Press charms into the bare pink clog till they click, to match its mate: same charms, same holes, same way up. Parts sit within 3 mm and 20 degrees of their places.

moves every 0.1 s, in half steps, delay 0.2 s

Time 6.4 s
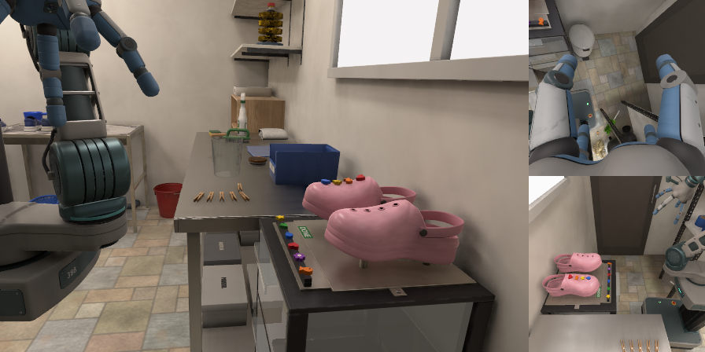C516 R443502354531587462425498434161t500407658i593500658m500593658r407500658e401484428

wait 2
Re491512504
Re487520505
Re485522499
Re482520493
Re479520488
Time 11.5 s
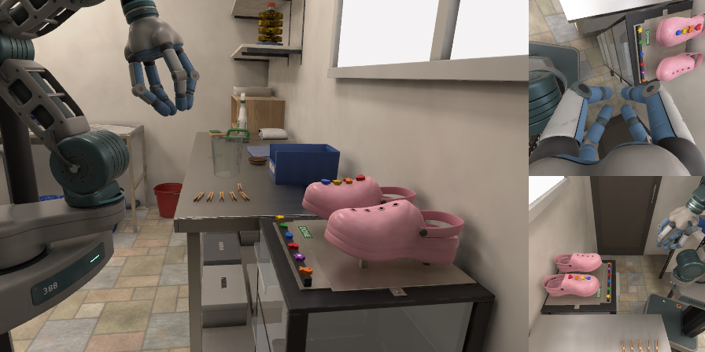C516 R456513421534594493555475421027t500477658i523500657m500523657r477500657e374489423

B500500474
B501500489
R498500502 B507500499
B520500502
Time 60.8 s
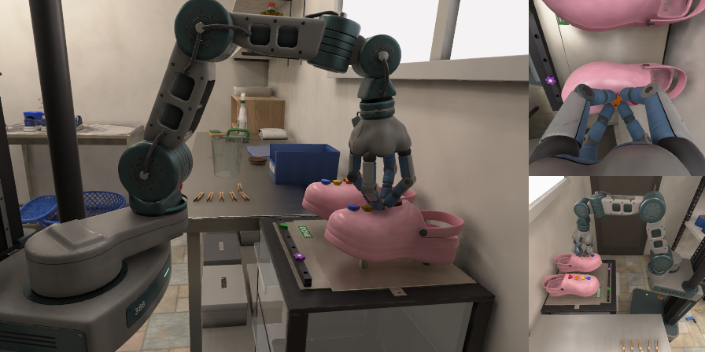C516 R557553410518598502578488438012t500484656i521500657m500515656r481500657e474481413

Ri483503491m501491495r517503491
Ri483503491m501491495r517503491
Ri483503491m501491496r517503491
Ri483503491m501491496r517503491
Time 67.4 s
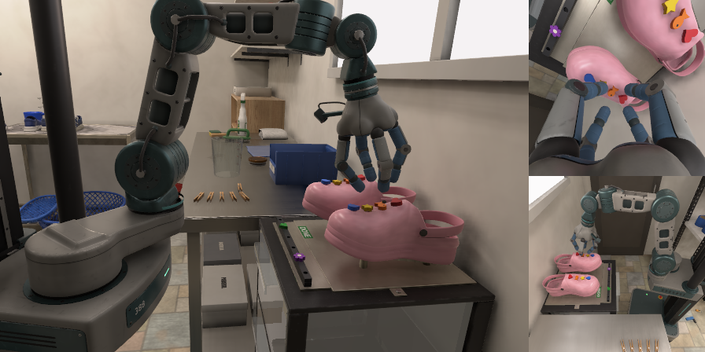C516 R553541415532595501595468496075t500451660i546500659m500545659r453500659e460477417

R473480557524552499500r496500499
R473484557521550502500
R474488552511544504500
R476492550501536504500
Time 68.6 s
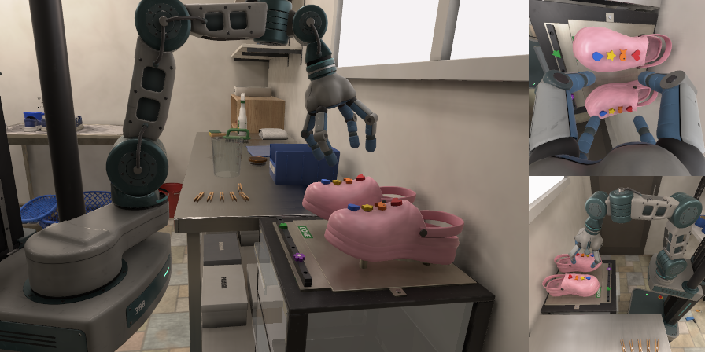C516 R543535436534594494575469441100t500440657i559500658m500559657r441500657e451477426

hold
hold
hold
hold
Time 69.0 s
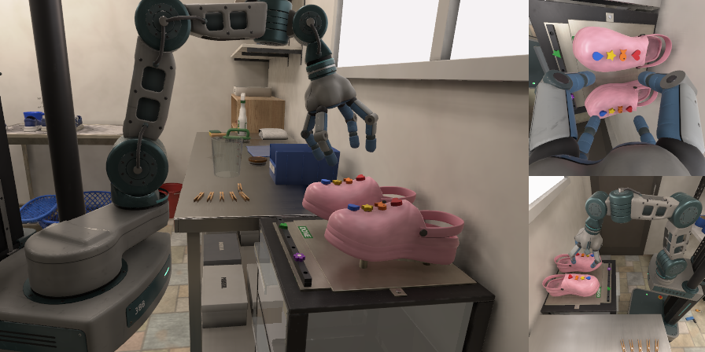C516 R543535436534594494575469441100t500440657i559500658m500559657r441500657e451477426

hold
hold
hold
hold
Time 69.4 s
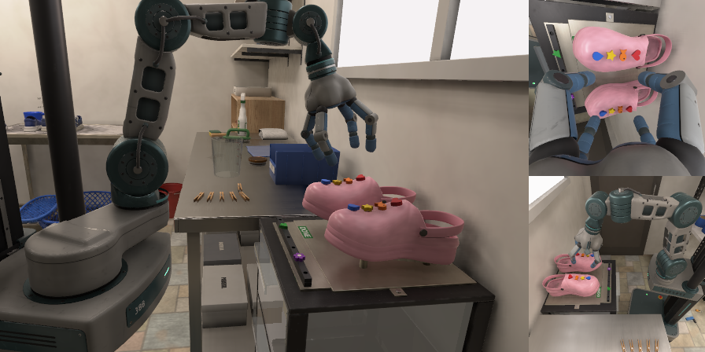C516 R543535436534594494575469441100t500440657i559500658m500559657r441500657e451477426

done
